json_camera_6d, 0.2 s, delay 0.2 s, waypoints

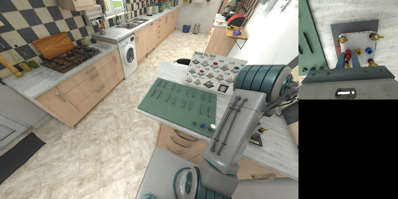R 623 113 634, 0 65 76, 90 33 -29, 19. Base. Camera 669, 0 -65 -76
{"arm": {"position": [0.623, 0.113, 0.634], "rotation": [0.437, -0.683, 0.585, 0.899, 0.329, -0.288], "gripper": 0.019}, "base": [0.000, 0.000, 0.000]}

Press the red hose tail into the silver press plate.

{"arm": {"position": [0.623, 0.123, 0.646], "rotation": [0.437, -0.685, 0.583, 0.899, 0.332, -0.285], "gripper": 0.007}, "base": [0.000, 0.000, 0.001]}
